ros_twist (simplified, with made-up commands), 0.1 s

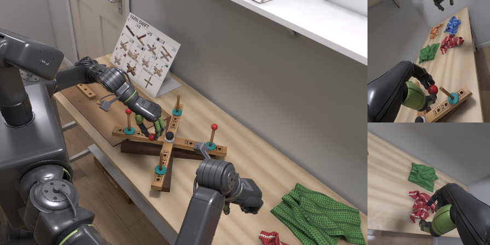R 460 -343 319, -1 0 -100, 100 -4 -1, 22, tips 15 21 124, 15 73 125, 7 44 74, -9 40 66, -21 39 59. L 385 35 262, 14 -16 -98, -70 68 -21, 16, tips 15 -30 124, 24 -63 126, 7 -60 125, -10 -43 56, -22 -41 51. Base. Camera 74 -659 1023, 39 63 -67, 89 -45 9

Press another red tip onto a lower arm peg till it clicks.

right_twist: {linear: {x: 0.000, y: 0.000, z: 0.000}, angular: {x: 0.00, y: 0.00, z: 0.00}}
right_gripper: {position: 0.022}
right_thumb: {thumb_x: 0.000, thumb_y: 0.000, thumb_z: 0.000}
right_index: {index_x: 0.000, index_y: 0.000, index_z: 0.000}
right_middle: {middle_x: 0.000, middle_y: 0.000, middle_z: 0.000}
right_ring: {ring_x: 0.000, ring_y: 0.000, ring_z: 0.000}
right_little: {little_x: 0.000, little_y: 0.000, little_z: 0.000}
left_twist: {linear: {x: 0.042, y: -0.052, z: -0.055}, angular: {x: 0.14, y: -0.74, z: -0.15}}
left_gripper: {position: 0.001}
left_thumb: {thumb_x: 0.000, thumb_y: 0.000, thumb_z: 0.000}
left_index: {index_x: 0.000, index_y: 0.000, index_z: 0.000}
left_middle: {middle_x: 0.000, middle_y: 0.000, middle_z: 0.000}
left_ring: {ring_x: 0.000, ring_y: 0.000, ring_z: 0.000}
left_little: {little_x: 0.000, little_y: 0.000, little_z: 0.000}
cmd_vel: {linear: {x: 0.000, y: 0.000}, angular: {z: 0.00}}
